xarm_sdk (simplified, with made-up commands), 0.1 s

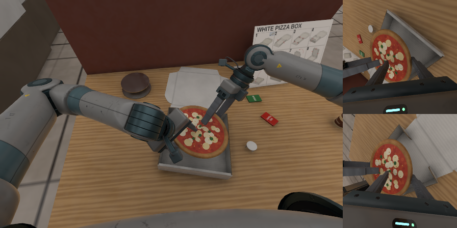R 449 -197 118, -26 43 -87, 45 -74 -50, 80. L 380 -82 118, 26 -43 -87, -45 74 -50, 81. Base. Head -6 54. Camera 128 -9 628, 58 -6 -82, -10 -100 0
right.set_servo_cartesian([448.7, -197.1, 117.8, -150.0, -0.1, 31.1])
right.set_gripper_position(534)
left.set_servo_cartesian([379.9, -81.8, 118.5, -150.1, 0.0, -148.9])
left.set_gripper_position(536)
base.move(0.0, 0.0, 0.0)
head.move(-5.6, 54.5)

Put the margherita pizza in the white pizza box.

right.set_servo_cartesian([447.9, -195.9, 102.8, -149.9, -0.1, 31.1])
right.set_gripper_position(531)
left.set_servo_cartesian([380.0, -81.6, 103.7, -150.2, -0.1, -148.9])
left.set_gripper_position(532)
